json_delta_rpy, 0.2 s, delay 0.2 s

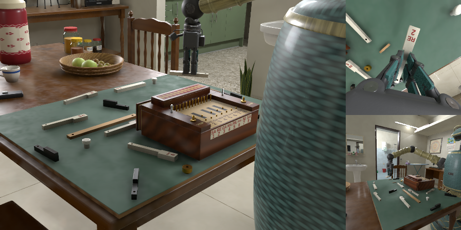R 811 -442 117, 1 -1 -100, 56 -83 1, 12. Base. Camera -169 682 508, 64 -68 -36, -72 -70 3

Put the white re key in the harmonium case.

{"arm": {"position": {"x": -35.8, "y": 37.1, "z": 14.3}, "rotation": {"roll": -0.1, "pitch": 0.0, "yaw": 16.4}, "grip": 0.07}}
